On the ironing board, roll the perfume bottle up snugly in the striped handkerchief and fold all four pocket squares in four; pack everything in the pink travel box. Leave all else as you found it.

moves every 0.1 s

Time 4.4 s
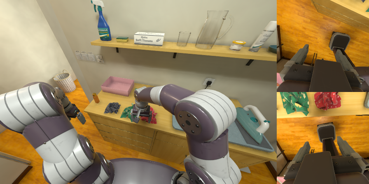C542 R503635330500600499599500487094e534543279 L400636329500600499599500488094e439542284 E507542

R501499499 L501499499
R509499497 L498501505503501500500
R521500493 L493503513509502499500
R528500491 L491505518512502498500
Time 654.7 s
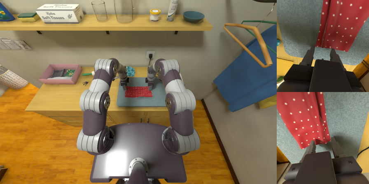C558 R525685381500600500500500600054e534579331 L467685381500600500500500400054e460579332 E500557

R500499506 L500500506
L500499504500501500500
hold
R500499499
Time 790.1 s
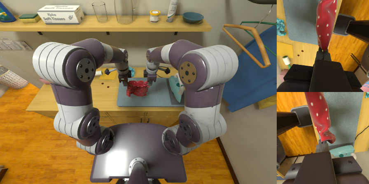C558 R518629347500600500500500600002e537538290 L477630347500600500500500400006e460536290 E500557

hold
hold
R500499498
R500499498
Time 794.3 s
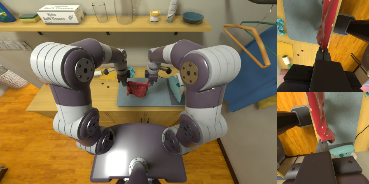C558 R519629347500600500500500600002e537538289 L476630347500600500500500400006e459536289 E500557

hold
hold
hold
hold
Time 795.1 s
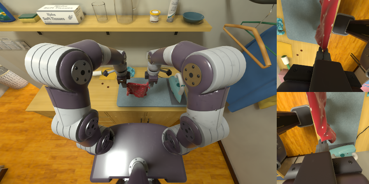C558 R519630341500600500500500600002e538537286 L475630341500600500500500400006e459536286 E500557

R500503458 L500502459
R500504462 L500503462
R499507472 L500506471499501500500
R500509481 L500508481
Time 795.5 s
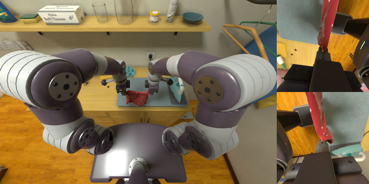C557 R519632329500600501500499600002e540535277 L475632329500600501499501400006e457533278 E500557

R500513487 L500512488
R500517492e497500504 L500516492
R500522493e495502510 L500521493
R500527494e493505513 L500526494
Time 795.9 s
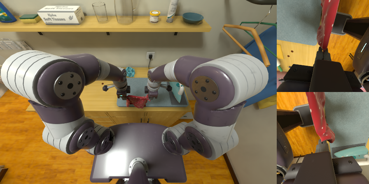C558 R519641325500600500500500600002e539535278 L475641325500600500499500400006e457534278 E500557

R500529495e492508516 L500530495
R500530496e492508519 L500530496
R500528497 L500528497
R500525499 L499525498
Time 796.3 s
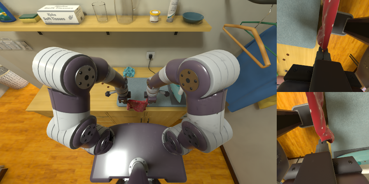C558 R519653323501600500500500600002e536539286 L475653323500600500499500400006e461537286 E500557

R500521502 L499521501
R500517506 L500517506
R500514511 L500515511
R501514515 L500514516
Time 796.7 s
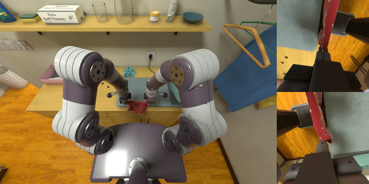C558 R519661327501600500500500600002e533543294 L475661327500600499499499400006e463542295 E500557

R501513519 L500513519
R500512520 L500512519
R500512520 L499512519
R500512520 L499512520
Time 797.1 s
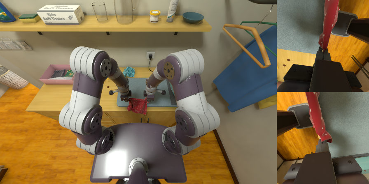C558 R519667336500600500500500600002e531548302 L475667336500600499499499400006e465547303 E500557

R500512522 L500512522
R501512523 L500512523
R501512524 L500512525
R500511525 L500511525
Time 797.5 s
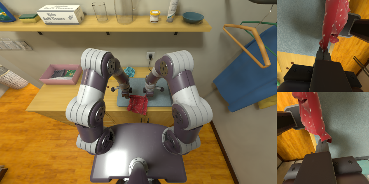C558 R519672346500600500500500600002e530555310 L475672346500600499499499400006e466554312 E500557

R500510525 L500510524
R501509524 L499509524
R501508524502500500500 L499508524502499500500
R500507523503500500500 L500506523503500500500
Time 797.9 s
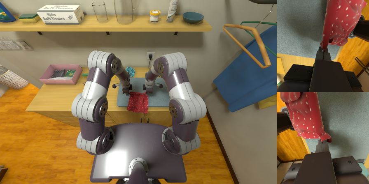C558 R519677357500600501500499600002e530561317 L475677357500600500500500400006e466560319 E500557

R500506522503500500500 L500505522503500500500
R500505522503500500500 L500505522503500500500
R501504522503500500500 L500505522503500500500
R501504522503500500500 L500505522503500500500
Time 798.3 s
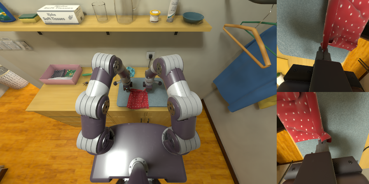C558 R519679367500600504500496600002e530567322 L476679367500600504500504400006e466565323 E500557

R500505522503500500500 L499504522503500500500
R500505522503500500500 L499504522503500500500
R500504522504500499500 L500504522504500500500
R500504522504500499500 L500504522504500500500
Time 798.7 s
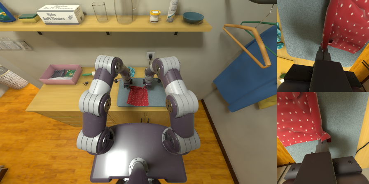C558 R519682377500600508500492600002e530572326 L476682376500600508500508400006e466571327 E500557

R501504522504500500500 L500504522504500500500
R501504522504500500500 L500504523504500500500
R501503522504500500500 L500504522504500500500
R500503520503500500500 L499503520503500500500
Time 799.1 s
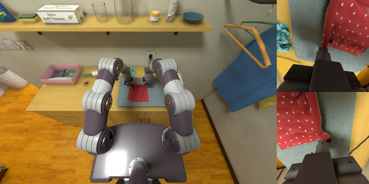C558 R519684387500599513500487599002e531578330 L476684386500599512500512401006e465576331 E500557

R500502512502500500500 L499501512
L500499504
L500498499
hold
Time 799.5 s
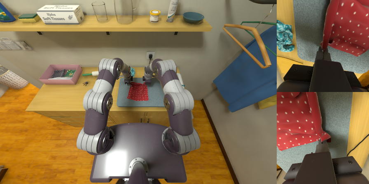C558 R519684389500599514500486599002e531580331 L476684389500599513500513401006e465579332 E500557

hold
hold
R500499501 L500500500501500500500
R500500507502500500500 L499501506502500501500
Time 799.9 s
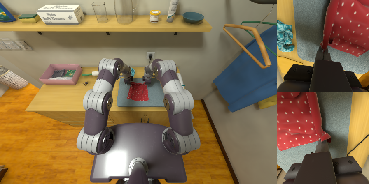C558 R519684389500599514500486599002e531580331 L476684389500599514500514401006e465579332 E500557

R501502513503500500500 L499502513503500501500
R501503515503501500500 L500502516504499500500
R500503515504501500500 L500503515504499500500
R500503513504500499500 L499503513504500500500
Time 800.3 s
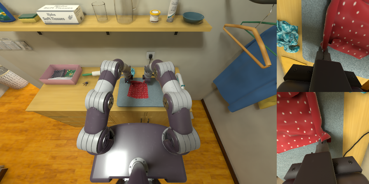C558 R519686396500598519500481598002e531584333 L476686396500598519500519402006e465582333 E500557

R501503511504500499500 L499503512504500500500
R501503510503500500500 L499502511504500500500
R501503510503500500500 L500503509503500500500
R500503509503500500500 L500503508503500500500
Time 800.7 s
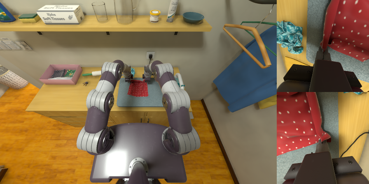C558 R519688401500597523500477597002e531588334 L475688401500597523500523403006e465586335 E500557

R500503508503500500500 L500503508503500500500
R501503506503500500500 L499502507503500500500
R501503505 L499502506
R501501503
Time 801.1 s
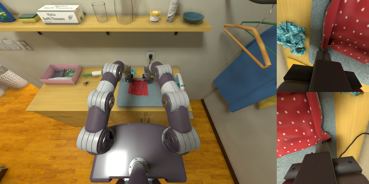C558 R519689404500597526500474597002e531590335 L475690404500597526500526403006e465589336 E500557

R501500501501500499500 L500500500501500501500
hold
R500499498
R500499498500500500518 L500498499500500499514
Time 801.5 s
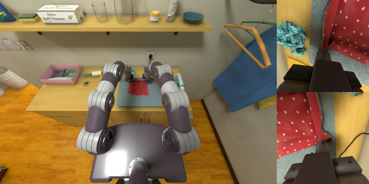C558 R519689404500596526500474596002e531591335 L475690404499596526500526404006e466589336 E500557

R500500500 L500499501
R501500502 L500499503
R500499503 L500499503
R500499503500500501510 L500499503500500500510
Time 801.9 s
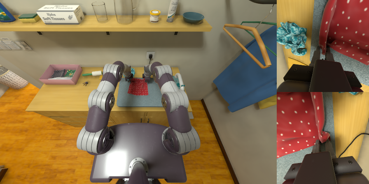C558 R519690405500597526500474597030e531592335 L475690406500597526500526403030e465590336 E500557

R500499503 L500499503
R500499502 L500499502
R500499502 L500499502
R500498503 L500499503
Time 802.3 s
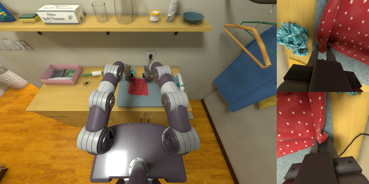C558 R519690407500597526500474597030e531593336 L475690407500597526500526403030e465592337 E500557

R500498506501500500500 L500498505501500500500
R500498507502500500500 L500498507502500500500
R501498508503500500500 L500497508503500500500
R501496507 L500496507
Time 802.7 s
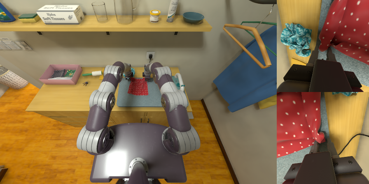C558 R519689410500596528500472596030e531595337 L475689411500596529500529404030e465594337 E500557

R500489504 L499489504
R501482501499500500500 L499482501499500500500
R502477498498500500500 L498476499498500500500
R502475497498501500500 L498475497497499500500
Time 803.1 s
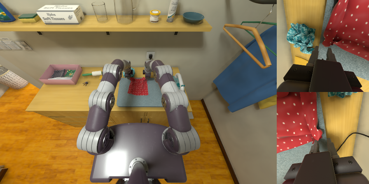C558 R520682411499596527500473596030e532592336 L475681411500596527500527404030e464591337 E500557

R503477496497502500500 L497478496497495499500
R504482494495503500500 L495483494496491498500
R505484492495504500500 L494484491495489498500
R506485488495504501500 L493485488495489498500
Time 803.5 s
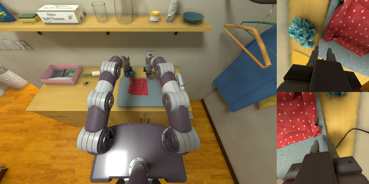C558 R521674409500598521505479598030e533588335 L473674409499598521514521403030e463586336 E500557

R508486484495504501500 L492486484495488498500
R509486481495504501500 L491486481495488498500
R510487478495504500500 L490487478495489498500
R511489476495503500500 L488488476495489498500
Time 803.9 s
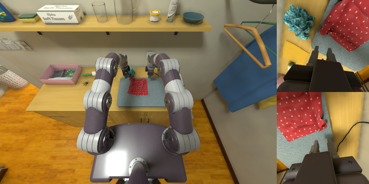C558 R525669401500599514511486598030e535580333 L469669401499599514531514406030e461578333 E500557

R512490473495503501500 L487490473495488498500
R513492470495504501500 L486492471495488498500
R514493468495504500500 L485493468495489499500
R513495469495504500500 L485495468495490499500
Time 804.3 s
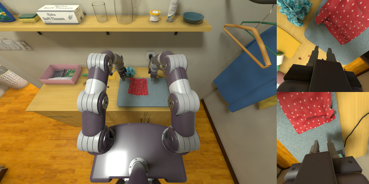C558 R531666389500600508516492598030e538570328 L462666389500600508547507412030e458569328 E500557

R508497480 L491497480497493499500
hold
R501500499499500500500 L499500499499500500500
hold
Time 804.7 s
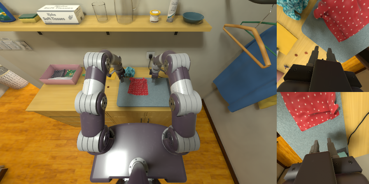C558 R532666386500600506518495598030e539568326 L461665386500600506550505414030e456566327 E500557

hold
R493505504501498500510
R485511511501495499500
R483515515501494499500
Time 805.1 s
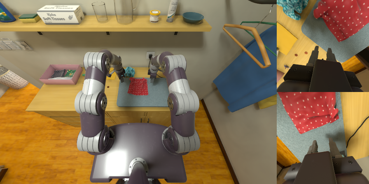C558 R528669390500600506513494599040e537571329 L461665386500600506550505414030e456566327 E500557

R484516516502494500500
R486516514503494500500
R487516513503494500500
R490516512502494500500
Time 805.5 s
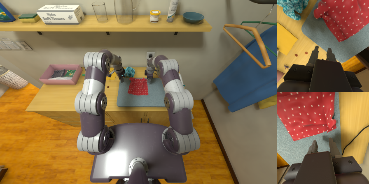C558 R523676396500600509504491600040e534580332 L461665386500600506550505414030e456566327 E500557

R492517512502495500500
R494520512503497500500
R495521512503499500500
R496520510503500500500
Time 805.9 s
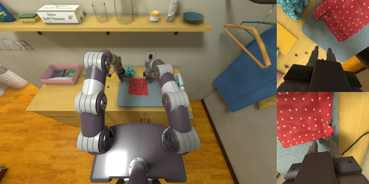C558 R520685401500599511500489599040e532590336 L461665386500600506550505414030e456566327 E500557

R497516508503500500500
R499511505
R500506502
R501503500
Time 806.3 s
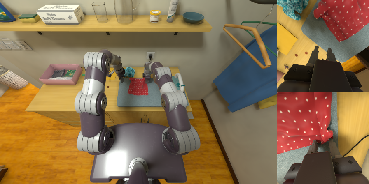C558 R520690403500599513500487599040e531596337 L461665386500600506550505414030e456566327 E500557

R500502500501500500500
hold
hold
hold
R501498503501500500518
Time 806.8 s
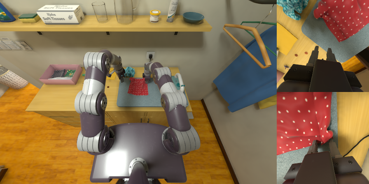C558 R519690404500599514500486599040e531597337 L461665386500600506550505414030e456566327 E500557

R501497508502500500500
R500498510503500500500
R500498509503500500500
R500498508503500500500
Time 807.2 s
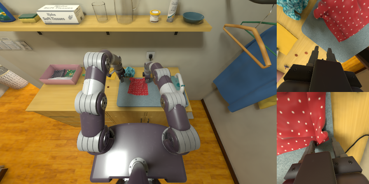C558 R519690408500599517500483599058e531599338 L461665386500600506550505414030e456566327 E500557

R500498507
R500499505502500501500
R500498505502500501500
R500498504502500500500
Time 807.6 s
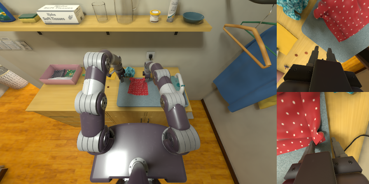C558 R519689411499598519500481598058e532602339 L461665386500600506550505414030e456566327 E500557

R500498504502500500500
R499498504502500500500
R500498504502500500500
R500498504503500500500
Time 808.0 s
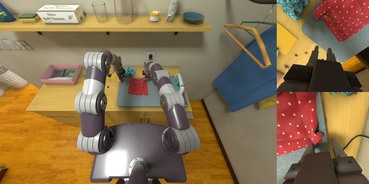C558 R519689413500598522500478598058e532603339 L461665386500600506550505414030e456566327 E500557

R500498505503500500500
R499498505503500500500
R500497504
R500496504502500500500
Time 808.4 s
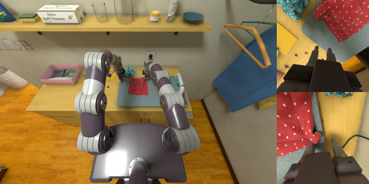C558 R519688416500597525500475597058e532604339 L461665386500600506550505414030e456566327 E500557

R500496505503500500500
R500497505503500500500
R501497505503500500500
R501496505
